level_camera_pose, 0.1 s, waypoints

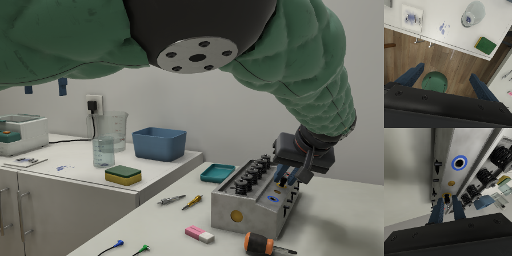R 204 276 789, -20 76 62, -97 -24 -2, 21. L -413 114 1062, 0 100 0, 93 0 -36, 110. Camera 1182, 0 20 98, 100 0 0
R551569447480576562403476498021 L397529516500600500593500464110

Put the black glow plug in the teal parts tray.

R551570446483562577403476498021
